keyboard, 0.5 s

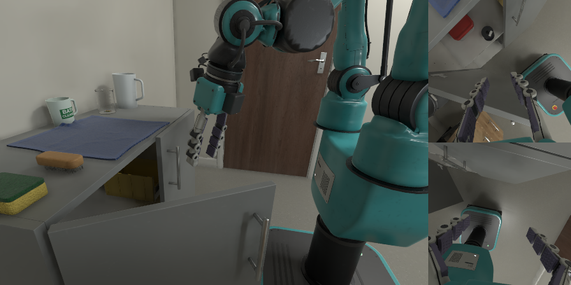R 35 166 847, 0 100 0, 19 0 98, 116. L -18 199 432, -21 96 17, 64 1 77, 50. Camera 1044, 1 37 93, 100 -3 0

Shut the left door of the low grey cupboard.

L> d82 f1 s63 k5 e19 l4
